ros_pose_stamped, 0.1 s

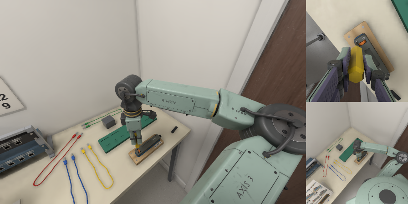R 564 -53 158, 1 0 -100, 98 -17 1, 20. Base. Camera 240 -26 566, 79 -25 -57, -30 -95 0
pose: {position: {x: 0.5638, y: -0.0530, z: 0.1579}, orientation: {x: 0.766, y: 0.643, z: 0.001, w: 0.003}}
gripper: {position: 0.0203}
base: {forward: 0.0000, left: 0.0000, turn_left: 0.000}

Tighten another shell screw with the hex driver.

pose: {position: {x: 0.5638, y: -0.0530, z: 0.1637}, orientation: {x: 0.752, y: 0.659, z: -0.001, w: -0.001}}
gripper: {position: 0.0000}
